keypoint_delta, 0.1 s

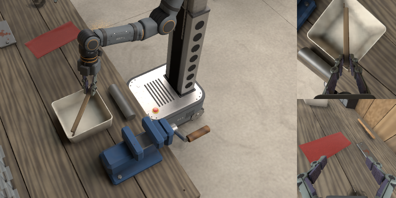R -499 1032 1304, -24 59 -77, -95 -32 5, 106. L -226 1071 789, -9 96 -27, -95 0 31, 17. Camera 2050, 1 82 57, 100 -1 0

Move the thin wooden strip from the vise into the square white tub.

R500500500500500500500500500 L501532500514500495483500505
